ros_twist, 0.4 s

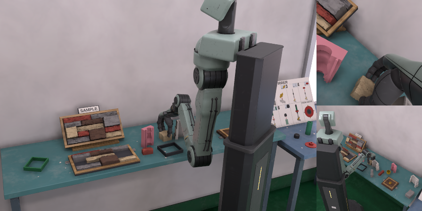R 475 -266 846, 0 0 -100, 92 -40 0, 52, tips 20 20 148, 30 91 150, 8 91 150, -14 48 78. Base. Camera -587 1273 1802, 54 -74 -39, -80 -59 2

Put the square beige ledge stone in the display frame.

twist: {linear: {x: 0.001, y: 0.001, z: 0.040}, angular: {x: -0.02, y: -0.04, z: 0.00}}
gripper: {position: 0.037}
thumb: {thumb_x: 0.000, thumb_y: 0.014, thumb_z: -0.003}
index: {index_x: 0.000, index_y: -0.014, index_z: -0.002}
middle: {middle_x: 0.000, middle_y: -0.016, middle_z: -0.003}
ring: {ring_x: 0.000, ring_y: 0.000, ring_z: -0.007}
cmd_vel: {linear: {x: 0.000, y: 0.000}, angular: {z: 0.000}}
